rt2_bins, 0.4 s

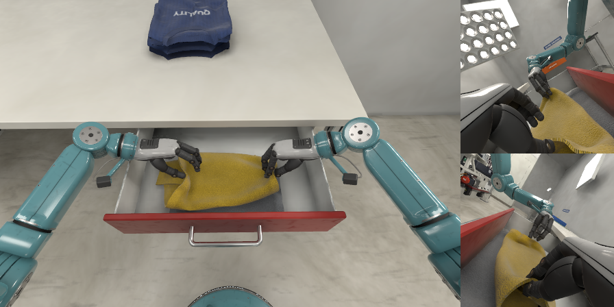R 465 -102 736, -11 39 -92, 22 91 36, 0, tips 16 37 126, 22 50 126, 5 49 127. L 466 108 745, -10 -52 -85, -22 84 -49, 33, tips 15 -23 124, 21 -70 125, 5 -70 126. Base. Head 0 56. Camera 187 0 1239, 56 0 -83, 0 -100 0

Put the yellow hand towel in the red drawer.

0 128 128 128 128 128 128 255 128 128 128 128 128 128 128 128 128 126 129 120 133 130 128 168 128 128 128 128 128 128 128 128 128 128 128 128 128 128
